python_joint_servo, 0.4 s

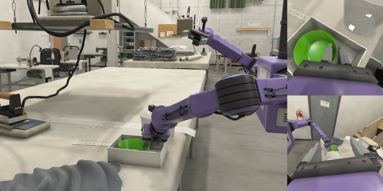R joints 153 94 58 109 143 74 -96, 427 -279 460, 29 96 -7, 90 -24 37, 94. L joints 101 55 58 109 84 26 -22, 552 128 44, 41 -56 -72, -88 -45 -16, 21. Torso joints 771. Camera 311 1182 461, 23 -95 -20, -97 -24 0
right.servo_j([2.662, 1.648, 1.021, 1.903, 2.499, 1.299, -1.668])
right.gripper.move(0.094)
left.servo_j([1.762, 0.965, 1.019, 1.906, 1.463, 0.454, -0.391])
left.gripper.move(0.021)
torso.move(0.771)

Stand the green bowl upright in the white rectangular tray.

right.servo_j([2.662, 1.650, 1.022, 1.905, 2.498, 1.299, -1.667])
left.servo_j([1.847, 1.057, 1.026, 1.986, 1.500, 0.545, -0.460])
